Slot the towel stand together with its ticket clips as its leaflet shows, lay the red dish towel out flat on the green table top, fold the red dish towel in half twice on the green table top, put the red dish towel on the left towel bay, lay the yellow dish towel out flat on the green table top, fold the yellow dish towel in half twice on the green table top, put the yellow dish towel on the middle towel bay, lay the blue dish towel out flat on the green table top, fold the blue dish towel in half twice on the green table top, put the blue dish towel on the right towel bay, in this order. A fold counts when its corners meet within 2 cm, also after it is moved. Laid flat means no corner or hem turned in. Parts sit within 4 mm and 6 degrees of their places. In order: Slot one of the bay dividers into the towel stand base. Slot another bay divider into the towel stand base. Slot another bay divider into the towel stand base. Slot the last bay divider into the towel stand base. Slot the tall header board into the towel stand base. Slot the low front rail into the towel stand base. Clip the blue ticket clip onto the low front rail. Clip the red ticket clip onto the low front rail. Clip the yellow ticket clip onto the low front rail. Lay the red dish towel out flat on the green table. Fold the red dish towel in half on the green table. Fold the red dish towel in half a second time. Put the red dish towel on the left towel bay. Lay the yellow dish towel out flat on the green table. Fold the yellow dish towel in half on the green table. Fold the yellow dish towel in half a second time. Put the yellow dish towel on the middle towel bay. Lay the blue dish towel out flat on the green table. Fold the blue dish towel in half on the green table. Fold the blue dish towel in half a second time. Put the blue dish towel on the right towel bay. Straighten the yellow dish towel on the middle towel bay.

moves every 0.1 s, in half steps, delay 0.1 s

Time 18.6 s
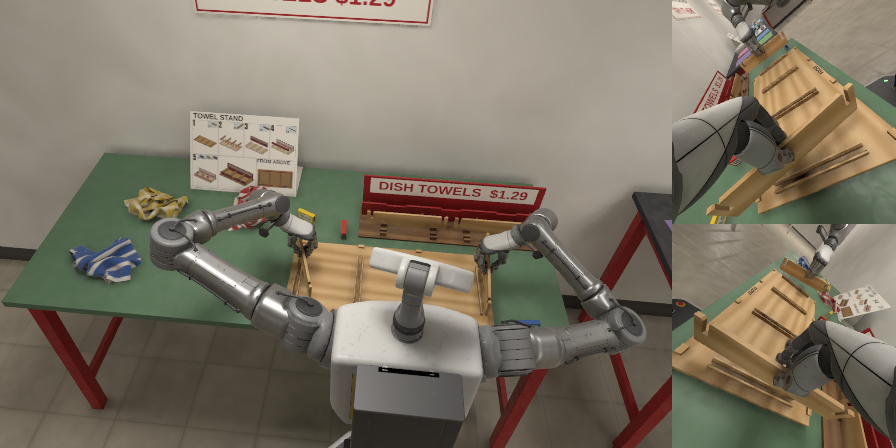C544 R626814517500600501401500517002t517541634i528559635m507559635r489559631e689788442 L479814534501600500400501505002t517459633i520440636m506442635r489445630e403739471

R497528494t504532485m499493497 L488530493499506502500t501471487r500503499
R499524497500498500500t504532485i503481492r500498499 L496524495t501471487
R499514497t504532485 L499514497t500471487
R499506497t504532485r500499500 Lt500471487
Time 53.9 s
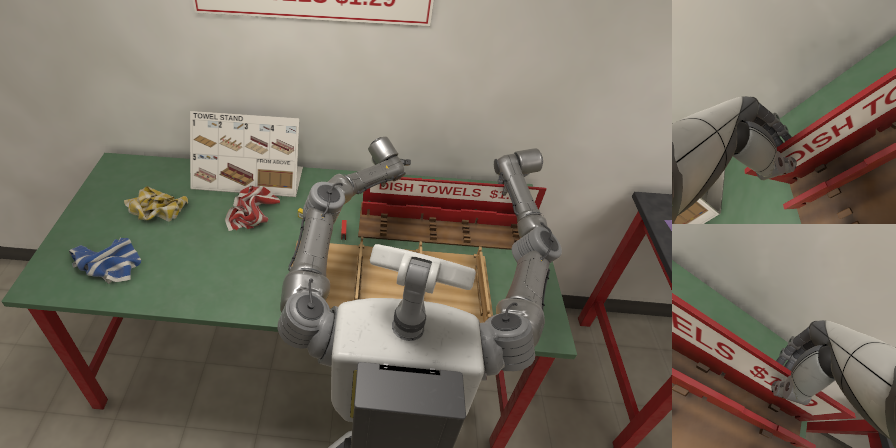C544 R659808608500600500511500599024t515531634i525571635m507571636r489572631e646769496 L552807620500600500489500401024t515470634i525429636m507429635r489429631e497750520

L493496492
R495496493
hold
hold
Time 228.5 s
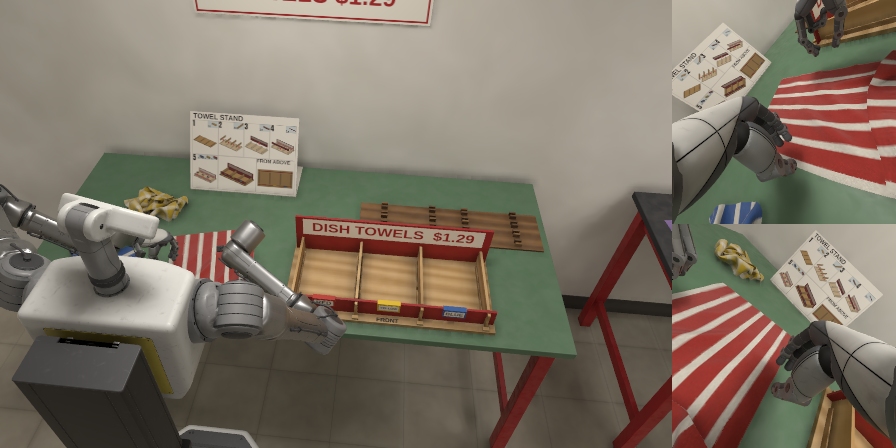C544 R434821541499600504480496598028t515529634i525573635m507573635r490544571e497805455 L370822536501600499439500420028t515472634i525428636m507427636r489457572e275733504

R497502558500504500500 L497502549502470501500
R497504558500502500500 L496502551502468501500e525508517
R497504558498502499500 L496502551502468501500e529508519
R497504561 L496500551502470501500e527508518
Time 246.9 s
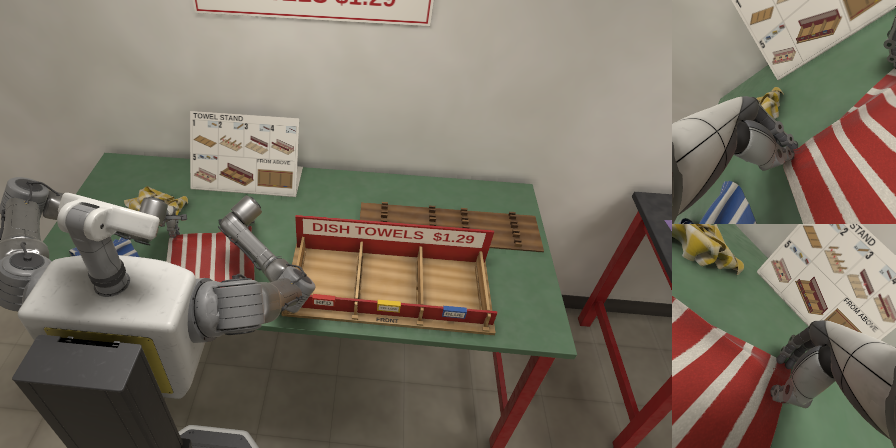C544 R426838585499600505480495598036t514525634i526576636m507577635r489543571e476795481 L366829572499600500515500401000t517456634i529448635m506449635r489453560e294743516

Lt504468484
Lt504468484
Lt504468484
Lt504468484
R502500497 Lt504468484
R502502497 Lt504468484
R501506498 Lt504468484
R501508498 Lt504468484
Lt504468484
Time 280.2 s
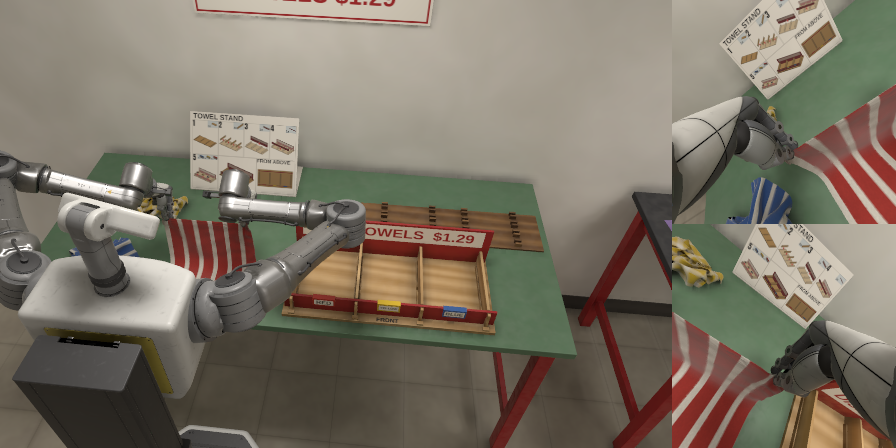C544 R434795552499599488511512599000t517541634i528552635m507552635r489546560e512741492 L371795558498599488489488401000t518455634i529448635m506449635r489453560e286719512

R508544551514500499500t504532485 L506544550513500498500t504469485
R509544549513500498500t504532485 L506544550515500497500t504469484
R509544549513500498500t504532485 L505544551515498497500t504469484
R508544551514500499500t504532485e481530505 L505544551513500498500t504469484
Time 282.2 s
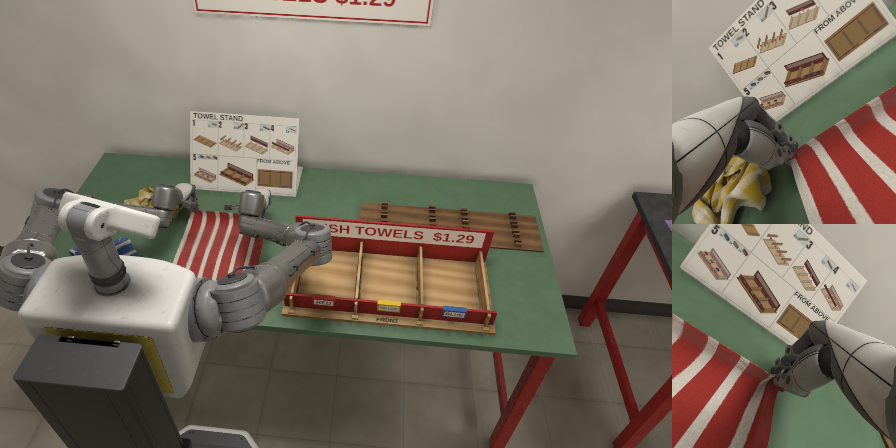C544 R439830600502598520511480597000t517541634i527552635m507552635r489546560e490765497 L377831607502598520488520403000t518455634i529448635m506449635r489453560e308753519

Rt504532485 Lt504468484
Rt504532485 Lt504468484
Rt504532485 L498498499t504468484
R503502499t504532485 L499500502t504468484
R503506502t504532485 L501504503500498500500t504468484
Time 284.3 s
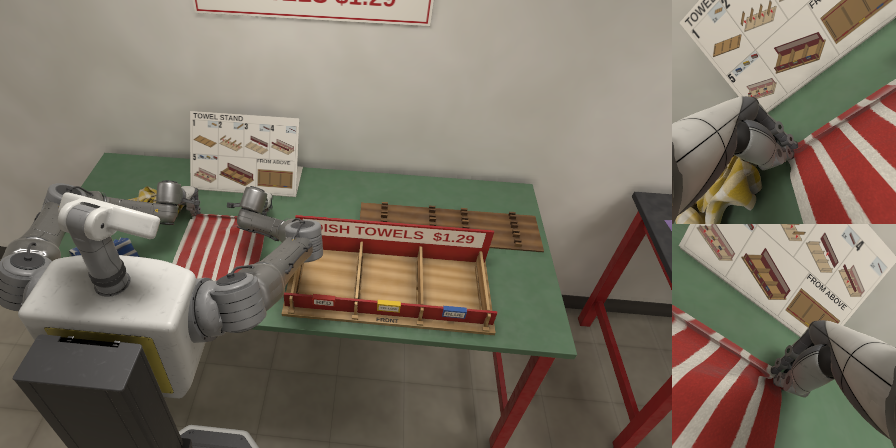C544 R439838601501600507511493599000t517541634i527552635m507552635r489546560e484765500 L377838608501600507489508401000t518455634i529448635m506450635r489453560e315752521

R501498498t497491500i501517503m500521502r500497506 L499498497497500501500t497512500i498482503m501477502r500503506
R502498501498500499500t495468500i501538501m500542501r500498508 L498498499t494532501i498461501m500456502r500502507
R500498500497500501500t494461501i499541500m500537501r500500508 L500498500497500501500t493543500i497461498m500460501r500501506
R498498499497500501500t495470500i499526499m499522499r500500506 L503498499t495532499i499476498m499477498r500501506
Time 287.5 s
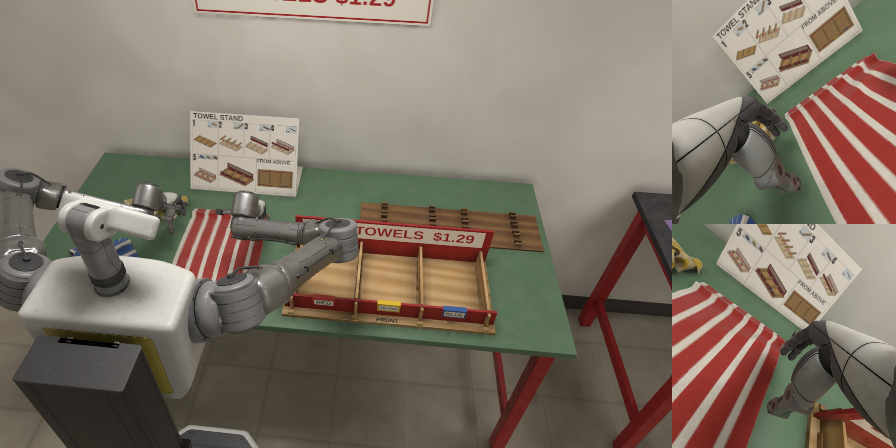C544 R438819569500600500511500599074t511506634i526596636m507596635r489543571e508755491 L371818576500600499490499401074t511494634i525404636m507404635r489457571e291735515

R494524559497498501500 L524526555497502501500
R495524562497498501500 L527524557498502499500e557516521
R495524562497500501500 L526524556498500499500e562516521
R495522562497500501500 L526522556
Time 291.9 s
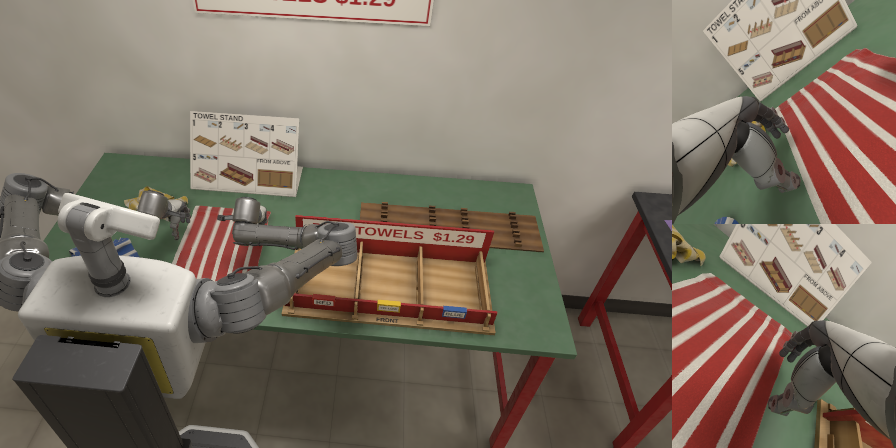C544 R438826567500600500510500600063t512512634i526590636m507591636r489543571e507758490 L374826574501600500490500401064t512490634i526410636m507410635r489457571e294740516

R499538495503498499500t500499500i500501500m500499499 L503538490503498499500t500497500i500504500m500504500
R499536495t500508500i500497500m500495499r500500499 L503534490t500501500i500501500m500501500
R499530495502498501500t500501500i500498500m500498500r501500500e492514498 L502530492502498501500t500494499i499504499m500504499r500500499e513522501
R500524496t500501500i500499500m500499500r501500500 L501522494t500499500i500501500m500501500r500499500e512512502
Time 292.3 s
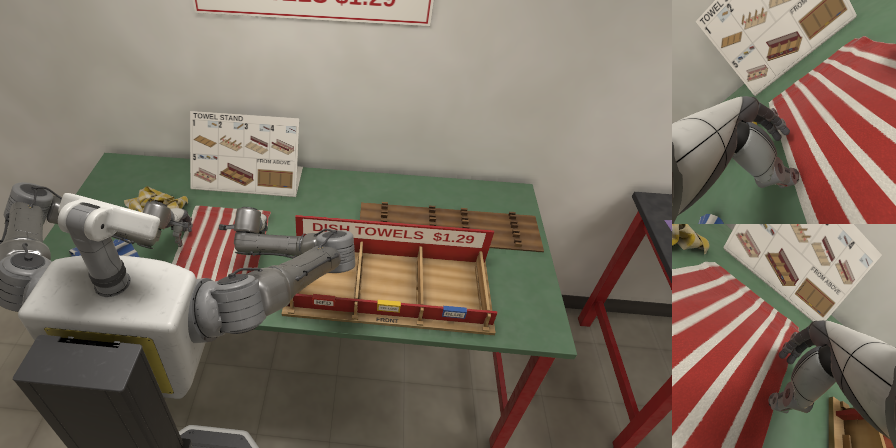C544 R437834567500600501509499600055t513516634i526587636m507587635r489543571e506764489 L374834573501600502491502400056t513486634i526413636m507413636r489457571e295747515

R501516498t500499500i500499500m500500501r500500501 L502516497t500497500i500502500m500503500
R499512497m500499500r499500500 L501512498t500502500i500499500m500499500r500500501
R499506497t500501500i500499500m500499500 L499508497
R501502498 Lm500499500
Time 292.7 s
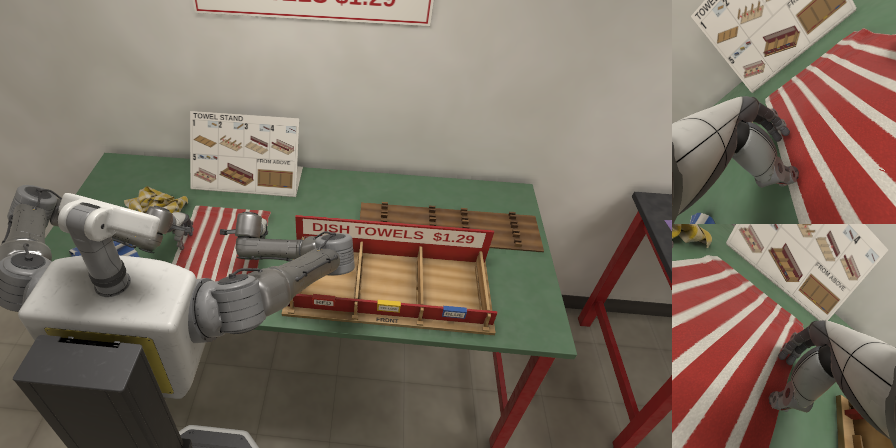C544 R437838566500600501508499600054t513515634i525585636m507586636r489543571e505765488 L375838572500600502491502400052t513483634i526415635m507415635r489456572e297749516

hold
hold
L500498500
hold
R499500497
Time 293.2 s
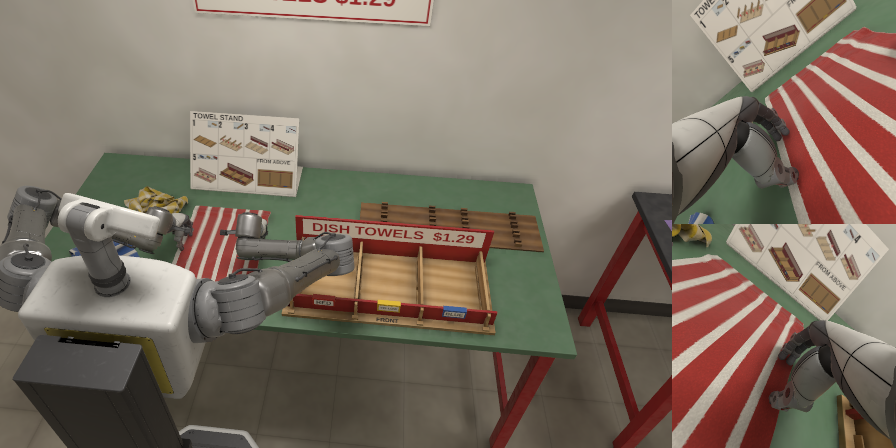C544 R437838567500600501508499600054t513516634i526585636m507585635r489543571e505766488 L375838572500600502491502400053t513484634i525414635m507414635r489457572e297750515

R499502497 L499500497
R499506497 L499502497
R501506498
R501508498 L501500498
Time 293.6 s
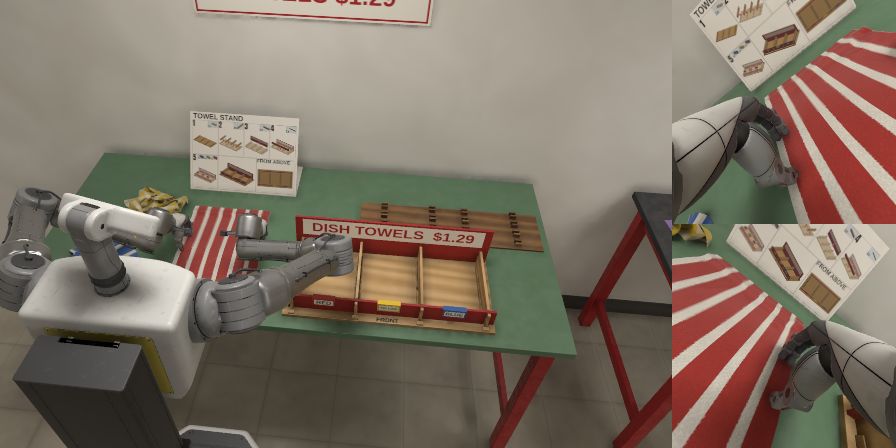C544 R437839567500600502508499600054t513516634i526585636m507585635r489543571e505766488 L374839572500600502491502400053t513484634i525414635m507414635r489457572e297750515

L501502498
Rm500501500
R499506497t500501500 L500502500
hold
hold
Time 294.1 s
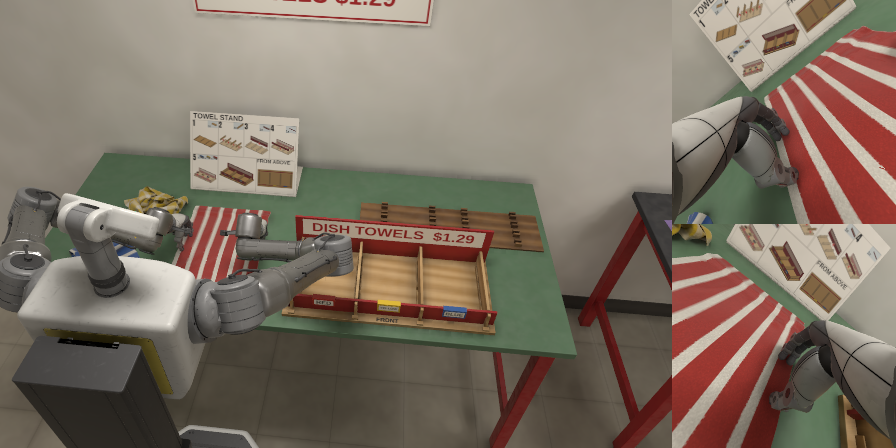C544 R437839567500600501508499600054t513515634i526585636m507585635r489543571e505766488 L375839572500600502491502400053t513484634i525414635m507414635r489457572e297750515

Rt500502500i500498499m500499500 Lt500498500i500501500m500502500
Rt501505500i500495499m500496500 Lt501495500i500505500m500505500
Ri500495500
R501504498m500495500 Li500505500m500505500
Ri500496500m500496500 Lt501496500i500504500m500505500
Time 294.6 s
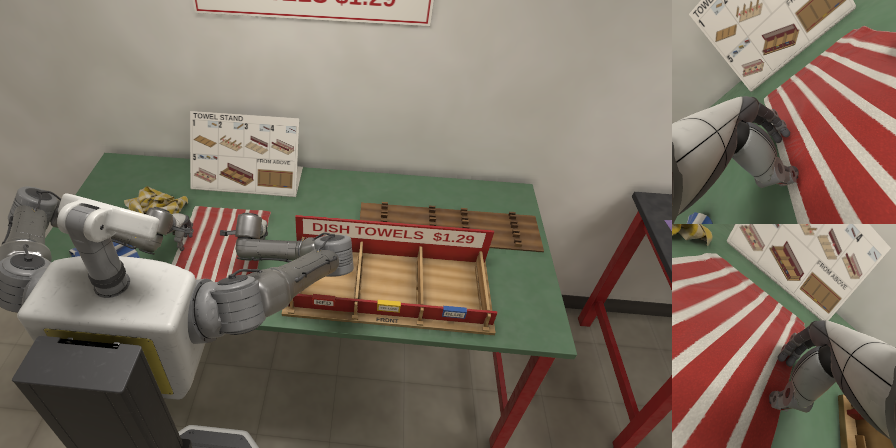C544 R437839567500600501508499600049t513516634i525581635m507582635r489543571e505766488 L375839572500600502491502400047t513482634i525419635m507419635r489457572e297750515

Rt501505500i500495500m500496500 Lt501496500i500504500m500505500
R499506497i500495500m500496500 Li500504500m500505500
Ri500496500m500496500 Lt501496500i500504500m500505500
Rt501505500i500495500m500496500 Lt501496500i500504500m500505500
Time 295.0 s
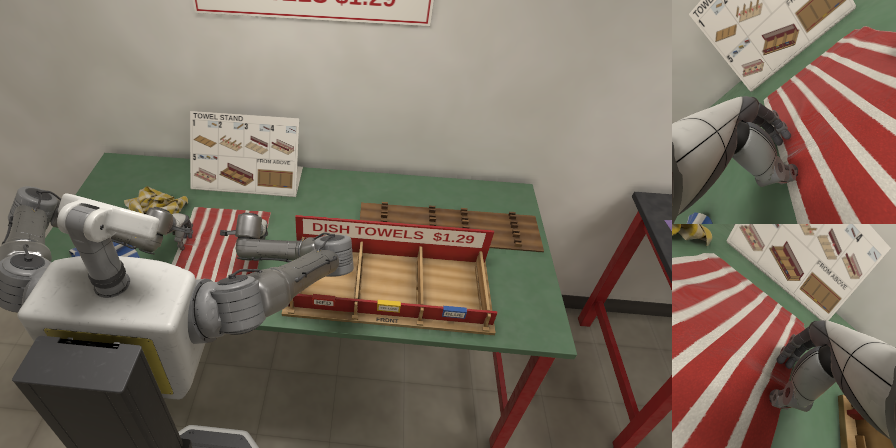C544 R437839567500600501508499600042t513518634i525576635m507577635r489543571e505766488 L375839572500600502491502400039t514480634i525423635m507425635r489457572e297750515

R501504498t501505500i500495500m500496500 Lt501496500i500504500m500505500
Ri500496500m500496500 L500504500t501496500i500504500m500505500
Rt501505500i500495500m500496500 Lt501495500i500504500m500505500
R499506497t501505500i500495500m500496500 L499502497i500504500m500505500
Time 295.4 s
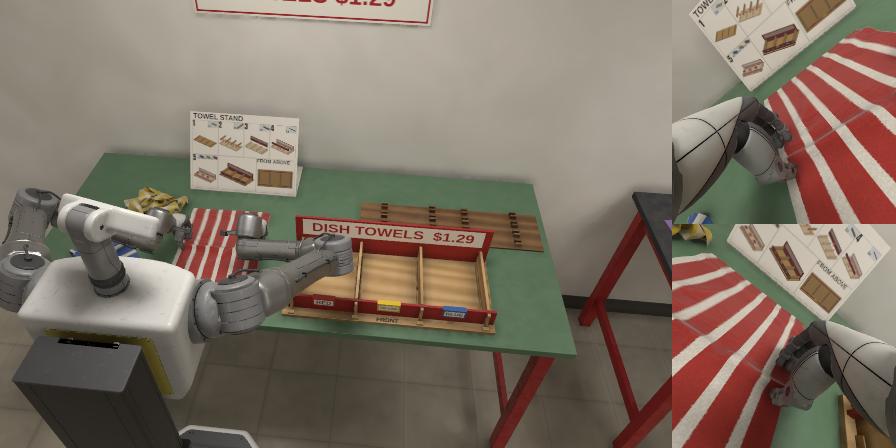C544 R437839567500600501508499600035t514520634i526570635m507572635r489543571e505766488 L375839572500600502491502400032t514477634i525428635m507431635r489457572e297750515

Rt501506500i500495500m500496500 Lt501495500i500504500m500505500
Ri500495500m500496500 Lt501495500i500504500m500505500
R501506498t501506500i500495500m500496500 Lt501495500i500504500m500505500
Rt501506500i500495500m500496500 L500504500t501495500i500504500m500505500
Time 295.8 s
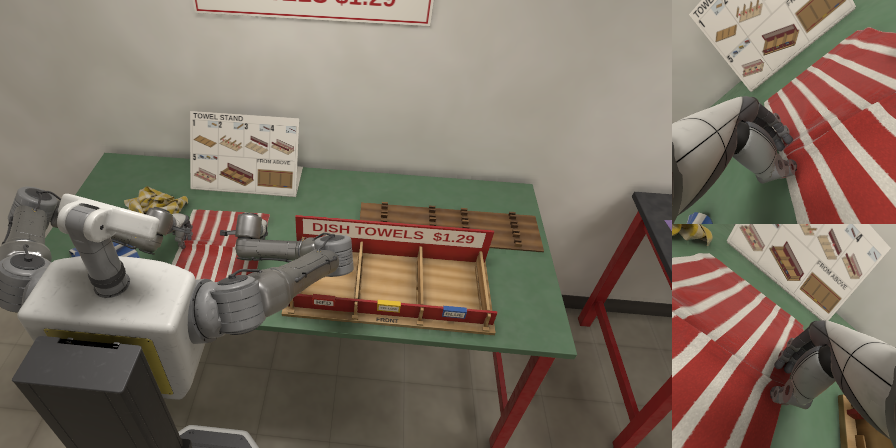C544 R437839566500600501508499600027t514523634i526565636m507568635r489543571e505766488 L375839572500600502491502400021t515473634i525433635m507436635r489457572e297750515

R501504498t501506500i500495500m500496500 Lt501495500i500504500m500505500
Rt501507500i500494500m500496500 Lt501496500i500504500m500505500
R501506498t501507500i500494500m500496500 Lt501495500i500504500m500505500
Rt501507500i500494500m500496501 Lt501495500i500505500m500505500
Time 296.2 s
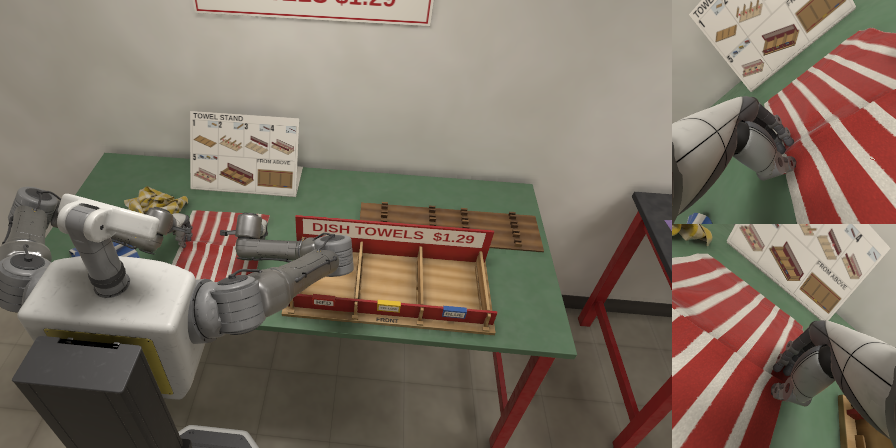C544 R437839567500600501508499600017t515528634i526558636m507563635r489543571e505766488 L375839572500600502491502400012t515468634i525438635m507442635r489457572e297751515

Rt501507500i500494499m500496500 Lt501495500i500505500m500505500
Rt501508500i500495499m500495500 L498504499t501494500i500505500m500505500
Rt501508500m500494500 Lt500498500i500505500
R501506498t501508500m500495500 L499504497i500506499m500501499
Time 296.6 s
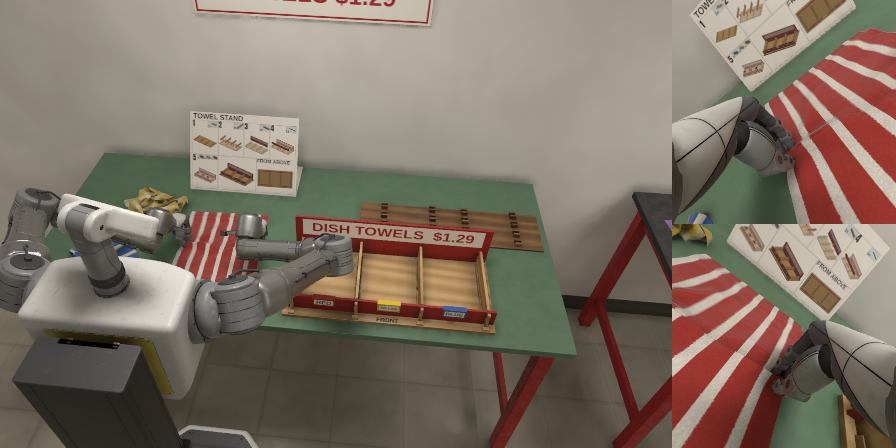C544 R437839566500600501508499600006t516533635i526552635m507558635r489543571e505766488 L375839572500600502491502400006t516467635i526443636m507446636r489457572e297750515

Rt500503499m500495500 L499504497t501494499i500504499m500502499
R501506498t501511497i498496498m500497498 Lt502482495i498506497m499508496r500500498
Rt503523492i496491496m499491495r500500497 Lt503471490i496510495m498513493r500500497
R501504498t504534487i495486494m498487492 Lt504464485i495513493m498517490r500500497
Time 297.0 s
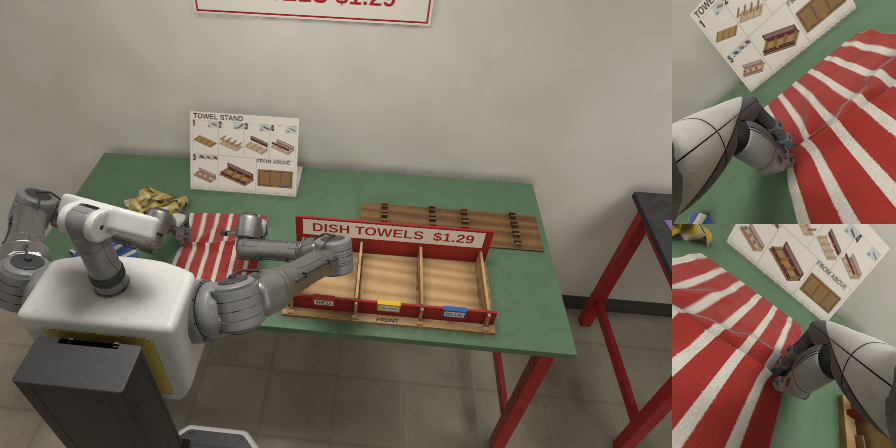C544 R437839567500600501508499600000t516537635i526551634m507553635r489543571e505766488 L375839572500600502491502400001t516464635i526447635m507448636r489457571e297750515

Rt504535485i495485493m498486492r500500497 Lt504465485r500500497
Rt504534485r500500497 Lt504465485i498514494r500500497
R501506498t504534484i496484492r500500497 Lt504466485i501515493r500500497
Rt504534484r500500497 Lt504466485r500500497
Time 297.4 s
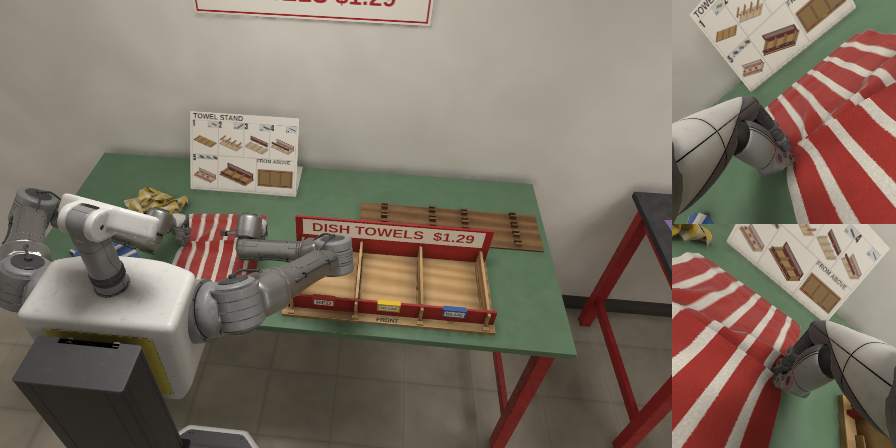C544 R437839567499600501508499600000t517539635i524551635m508552635r489543568e505766488 L375839572500600502491502400000t516463635i520446635m506448635r489457567e297751515

Rt504534484r500501497 L498504499t504465484i496515493r500499497
Rt504534484i494486493m497486491r500501497 Lt504465485i493512495r500499497
Rt504534484r500501497 Lt504466485i495514494r500499497
Rt504534484r500501497 Lt504467485i499517492r500499497
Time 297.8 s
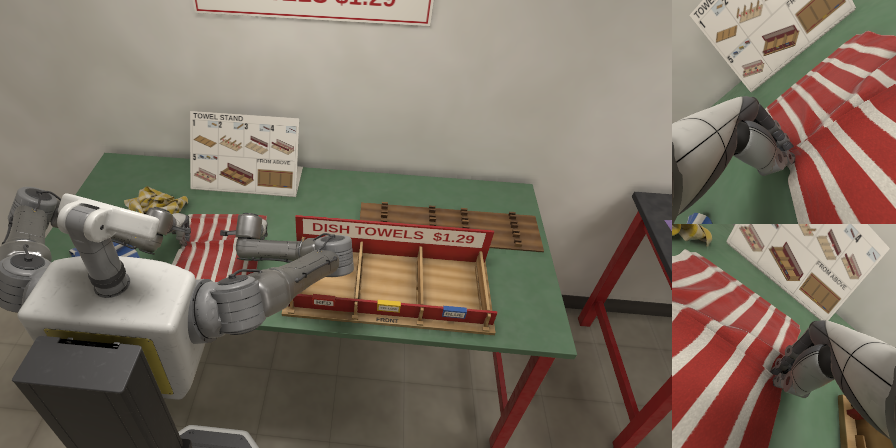C544 R437839567499600502508499600000t517540634i526550634m507552635r489544563e505767488 L375839572500600502491502400000t517462634i524445636m506449635r489456563e297751515

Rt504533485 Lt504467485i494515493
Rt504533485r500501499 Lt504466485i492513494r500499499
Rt504533485r500502499 Lt504466485r500498499
R499502497t504533485 L498500499t504466485
R499498497t504533485 L498498499t504466485
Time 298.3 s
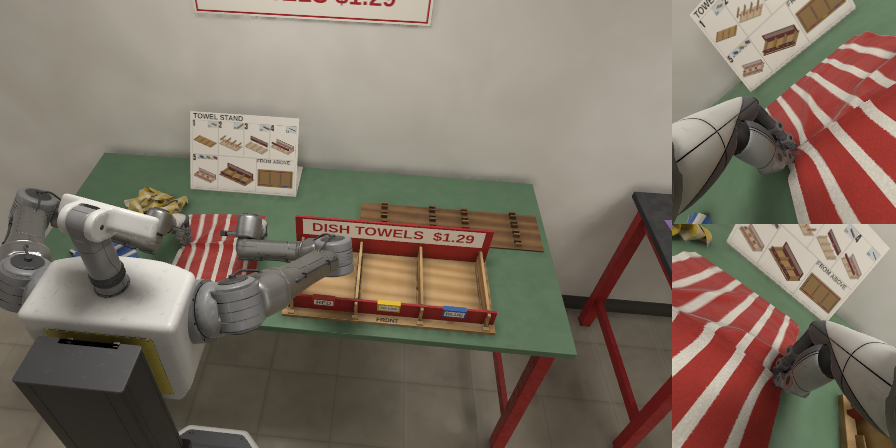C544 R437839567499600502508499600000t517540634i525551635m507552634r489546560e505767488 L375839572500600502491502400000t517461634i528448635m506449635r489454560e297751515

R499492497t504533485 L498492499t504466485
R500484496499500497500t504533485 L499484497t504466484i493515493
R500476493t504533485 L499476497498500499500t504466484
R499472495t504533485 L498472496t504466485
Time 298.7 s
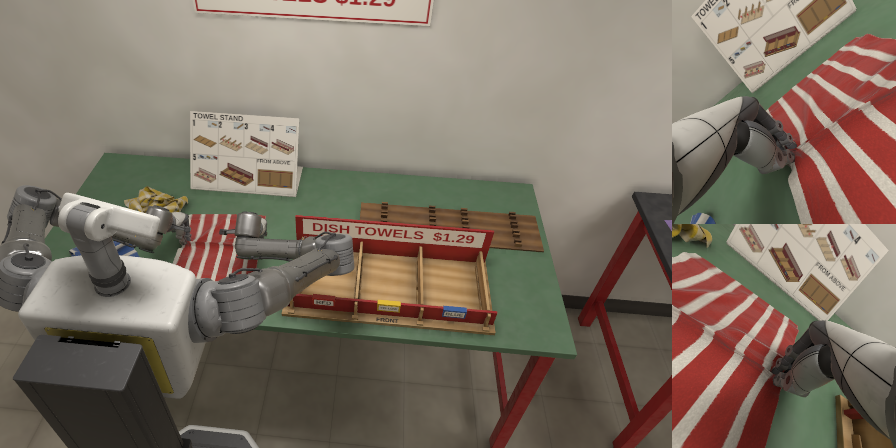C544 R437837566500600501508499600000t517541634i526552635m507552634r489547560e505766488 L375837572500600502491502400000t517460634i525446636m506449635r489453560e296750515

R499470495t504533485 L498472496t504467485i496518492
R499468497497500501500t504532485 L499470497499500502500t504467485
R499464497t504532485 L500464500t504467485e507472508
R500458500t504532485 L502456501t504467484
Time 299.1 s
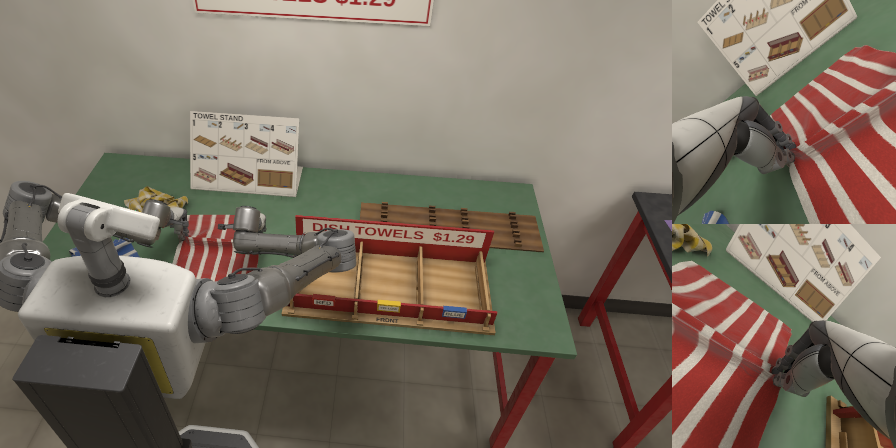C544 R437831566500600500508500600000t517541634i526552635m506552634r489547560e506763489 L374831572500600501491501400000t517460634i526447635m506449635r489453560e295746516

R500450500500502500500t504532485 L500452500497500501500t504467484
R500446500t504532485e504464514 L499448502t504467484
R499444502t504532485 L501444503500500500500t504467485
R501444503t504532485 L500444504t504467485
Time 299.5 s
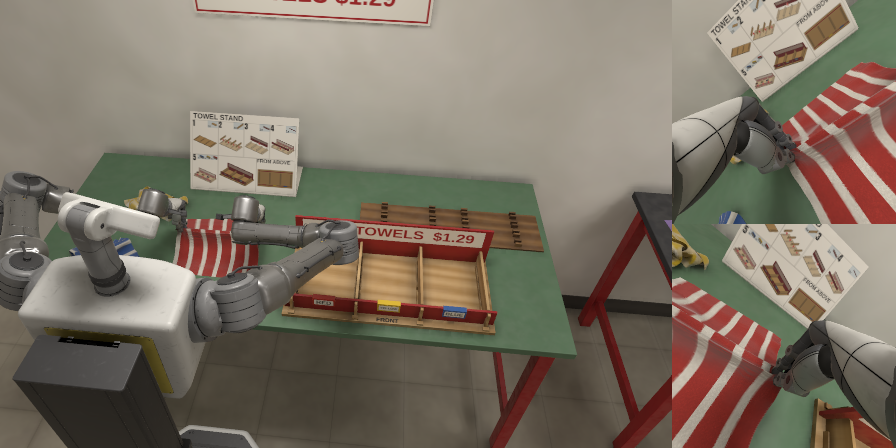C544 R437820566500600500509500600000t517541634i526552635m506552634r489547560e508756490 L374820573500600500491500400000t517460634i526447635m506449635r489453560e294738516

R501444503t504532485 L501444503500502500500t504467484e501460505
R501444503t504532485 L501444503t504467484
R501444503500502500500t504532485e499466509 L501444503t504467484
R501444503t504532485 L501442503t504467485
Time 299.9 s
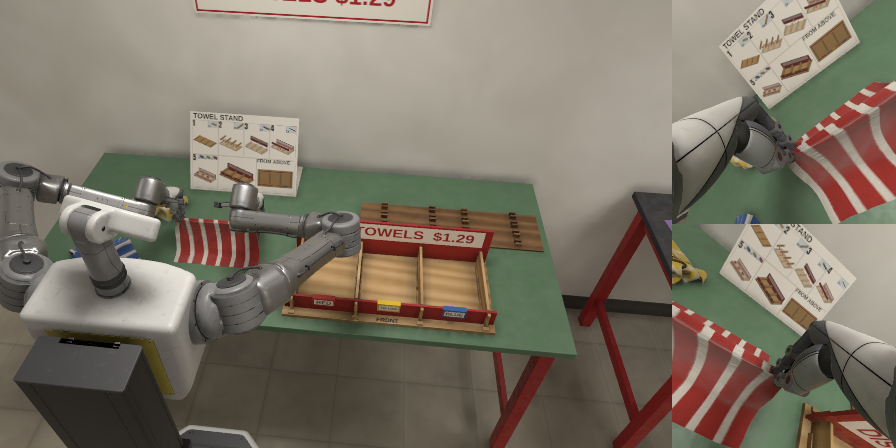C544 R437809567500600500509500600000t517541634i526552635m506552634r489547560e509750492 L375809574500600500490500400000t517460634i526447635m506449635r489453560e293730517

R499444502t504532485 L501444503t504467485
R500446500t504532485 L501448503t504467484
R501444503t504532485 L500444504500502500500t504467484
R501446503t504532485 L501444503t504467484
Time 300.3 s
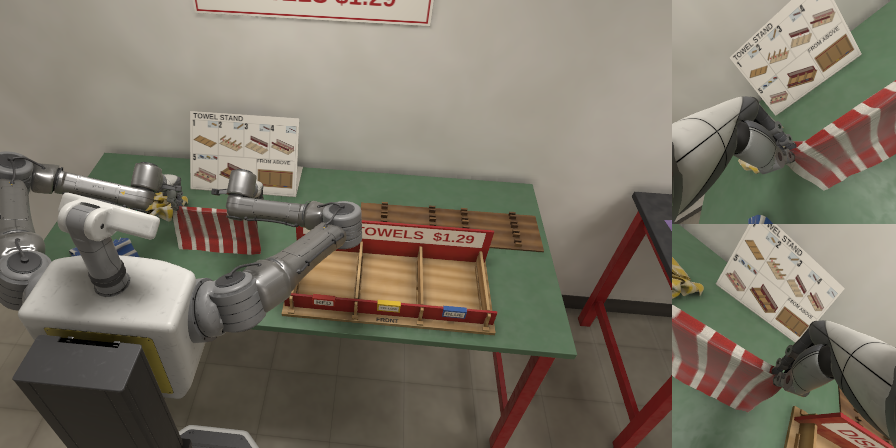C544 R437797568500600500510500599000t517541634i526552635m506552634r489547560e510743493 L375797575500600500490500400000t517460634i526447635m506449635r489453560e292722516

R499448502501502498500t504532485 L501446503t504467485
R500452500t504532485e495468509 L502452501t504467485e501468498
R500462500t504532485 L500464500t504467484
R500474500t504532485 L500476500t504467484
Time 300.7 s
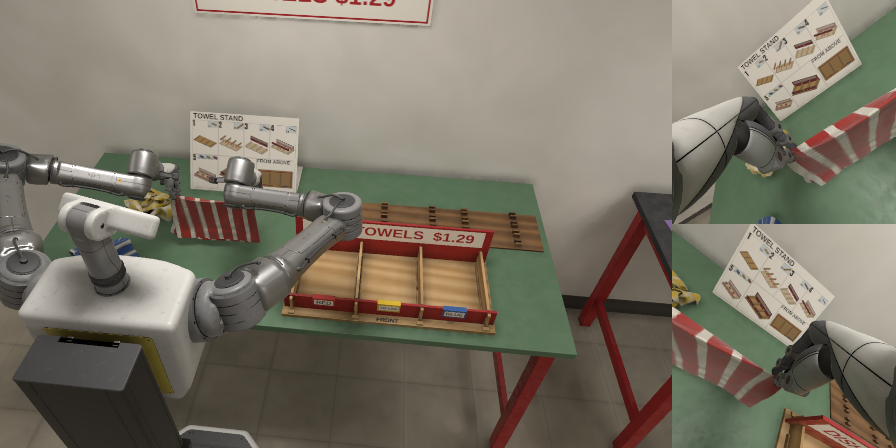C544 R437787569501600501511499599000t517541634i526552635m506552634r489547560e510736494 L375786576500600500490500401000t517460634i526447635m506449635r489453560e291715515

R500488500t504532485 L500488500t504467484
Rt504532485 Lt504467485
Rt504532485 Lt504467485
Rt504532485 L499498497t504467484
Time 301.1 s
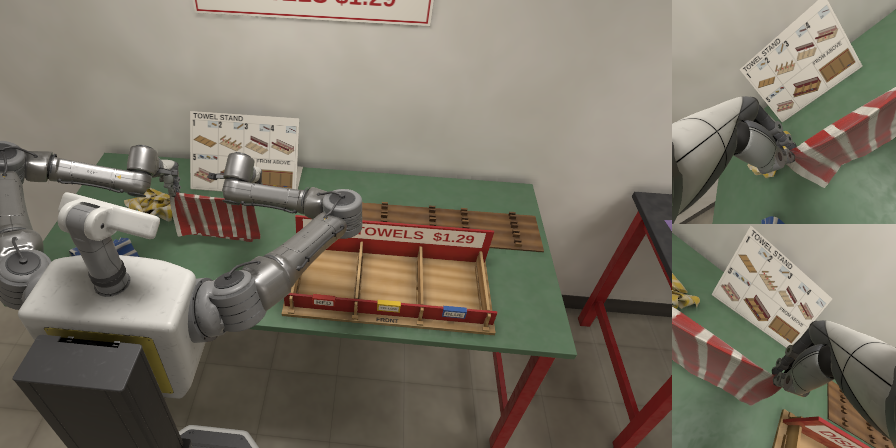C544 R437785569501600500511500599000t517541634i526552635m506552634r489547560e510734494 L375785576500600500490500401000t517460634i526447635m506449635r489453560e291713515

Rt504532485 Lt504467484
Rt504532485 Lt504467484
Rt504532485 Lt504467485
Rt504532485 Lt504467485
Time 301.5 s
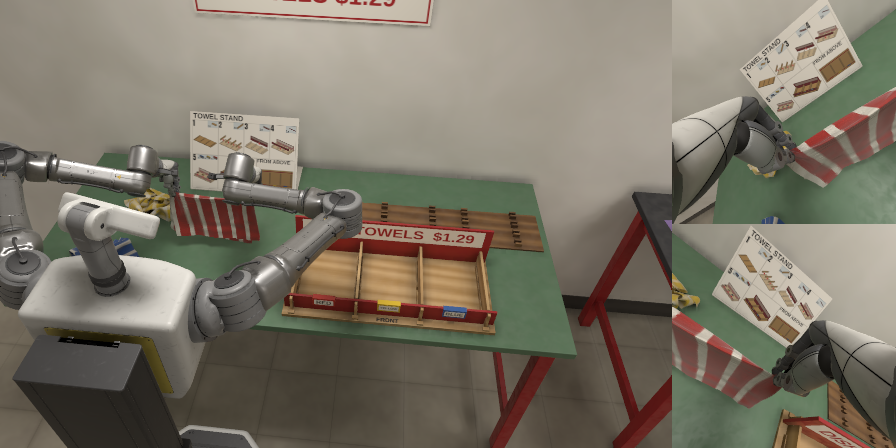C544 R437785569501600500511500599000t517541634i526552635m506552634r489547560e510734494 L375784576500600500490500401000t517460634i526447635m506449635r489453560e291713515

Rt504532485 Lt504467484
Rt504532485 Lt504467484
Rt504532485 Lt504467484
Rt504532485 Lt504467485
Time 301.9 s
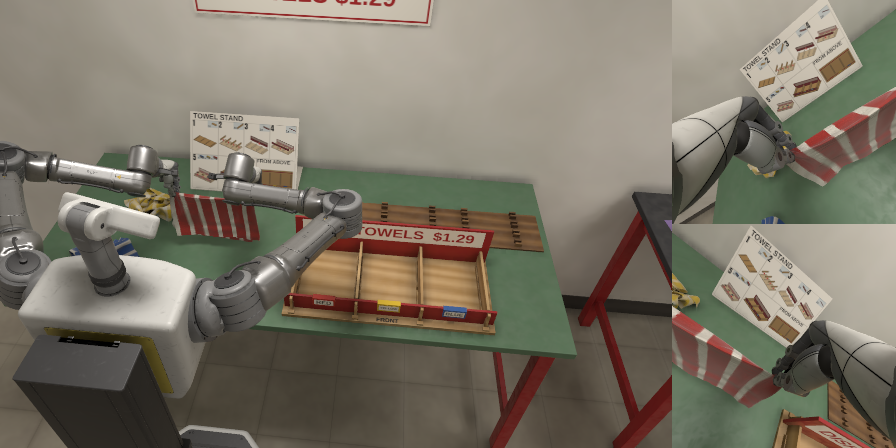C544 R437785569501600500511500599000t517541634i526552635m506552634r489547560e510734494 L375785576500600500490500401000t517460634i526447635m506449635r489453560e291713515

Rt504532485 Lt504467485
Rt504532485 Lt504467484
Rt504532485 Lt504467484
Rt504532485 Lt504467484
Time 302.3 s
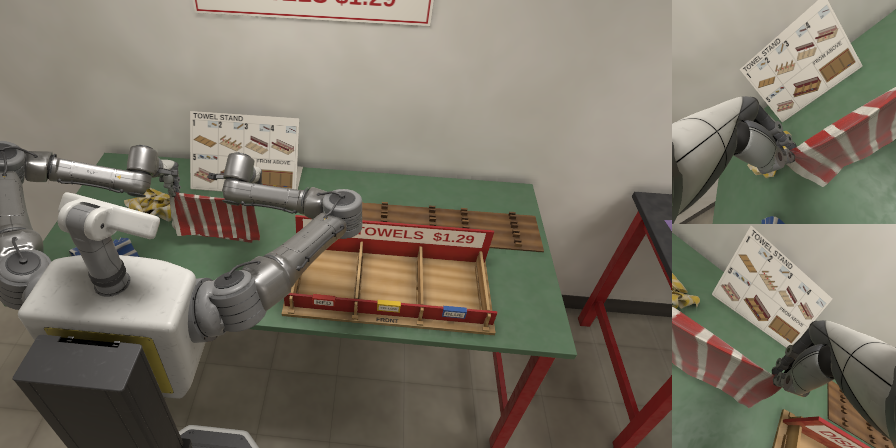C544 R437785569501600500511500599000t517541634i526552635m506552634r489547560e510734494 L375785576500600500490500401000t517460634i526447635m506449635r489453560e291713515

Rt504532485 Lt504467485
Rt504532485 Lt504467485
Rt504532485 Lt504467484
Rt504532485 Lt504467484
Rt504532485 Lt504467484
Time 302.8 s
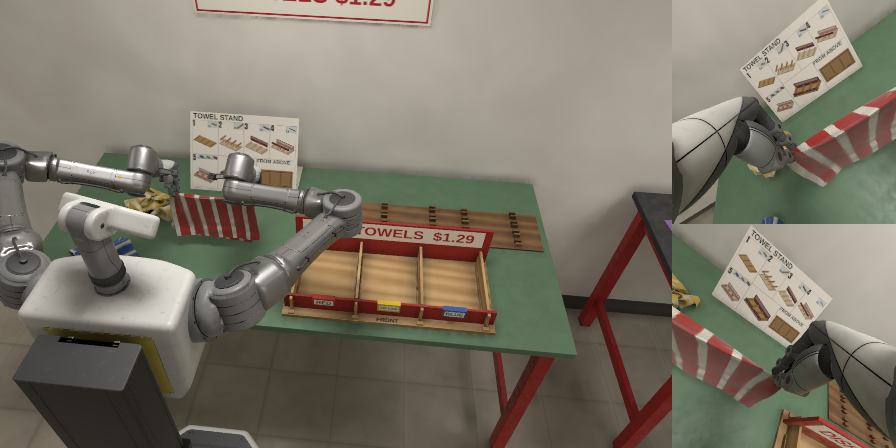C544 R437785569501600500511500599000t517541634i526552635m506552634r489547560e510734494 L375785576500600500490500401000t517460634i526447635m506449635r489453560e291713515

R500498493t504532485 L500498493t504467485
R498498487497500501500t504532485 L498498487t504467485
R498496476t504532485 L495498476497502501500t504467484
R496496463497500501500t504532485 L494498462496502500500t504467484
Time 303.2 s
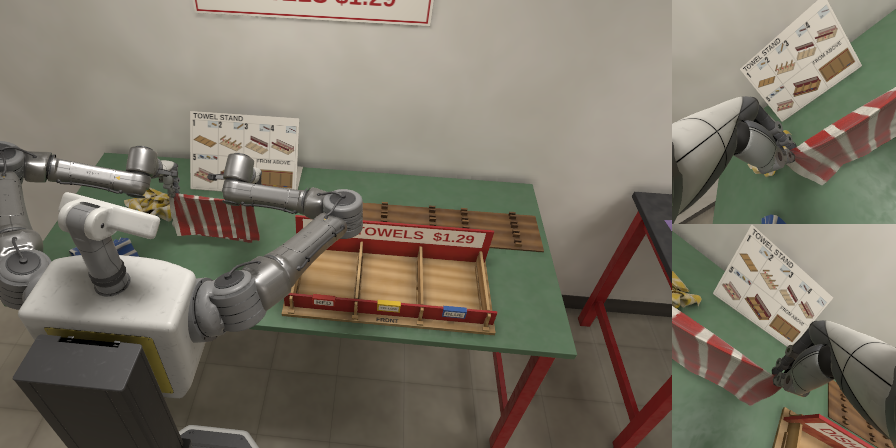C544 R437785568501600499511501599000t517541634i526552635m506552634r489547560e510734494 L374785575500600500490500401000t517460634i526447635m506449635r489453560e291713515

R496498451495500501500t504532485 L494498450495500501500t504467484
R495498444493500500500t504532485 L492498445495500501500t504467485
R494498441493500500500t504532485 L493498443493500500500t504467485e491488492
R493500443493500500500t504532485 L493500440492500502500t504467484
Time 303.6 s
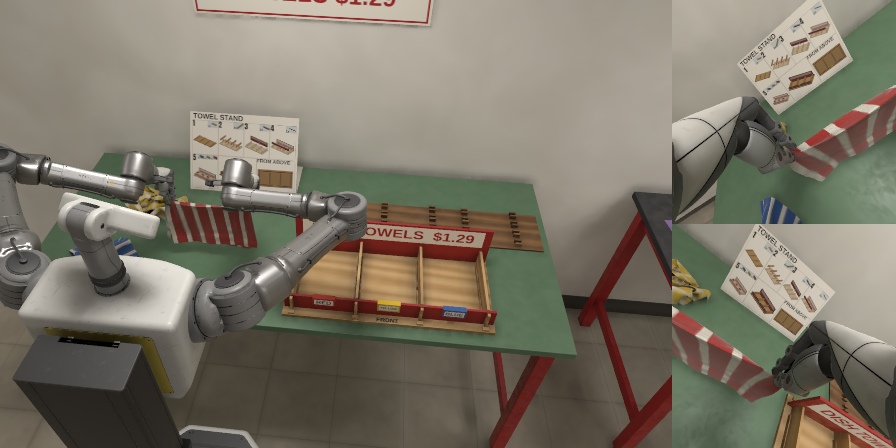C544 R436784559500600496511504599000t517541634i526552635m506552634r489547560e513734492 L373784566500600497489497401000t517460634i526447635m506449635r489453560e287712513

R493500443492500502500t504532485e508490493 L492500442492500502500t504467484
R494500441490500501500t504532485e508490493 L492498442493500500500t504467484
R494498441493500500500t504532485 L492498442493500500500t504467485
R494498441493500500500t504532485 L492498442492500502500t504467485
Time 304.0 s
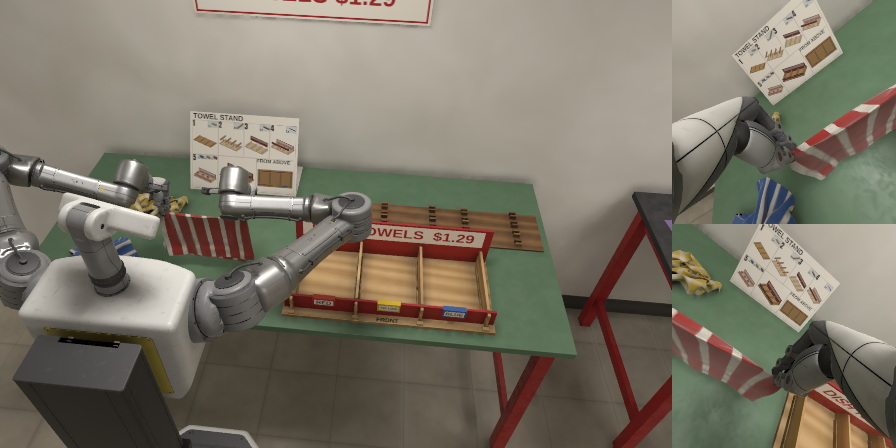C544 R435785545499600490511510599000t517541634i526552635m506552634r489547560e516733490 L372785552499600491489491401000t517460634i526447635m506449635r489453560e284710510

R494498441492500502500t504532485 L492498442492500502500t504467484
R493498443490500501500t504532485 L492500442492500502500t504467484
R493500443491500499500t504532485 L492500442493500500500t504467484
R493498443493500500500t504532485 L492500442493500500500t504467485e492490493
